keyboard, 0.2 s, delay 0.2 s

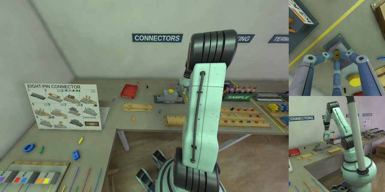R 297 522 560, 0 100 0, -94 0 -34, 22, tips 0 -21 147, 16 10 146, -16 9 146. Base. Head -45 45. Camera 609, 0 71 71, 100 0 0

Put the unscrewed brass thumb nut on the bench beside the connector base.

> f1 e2 z12
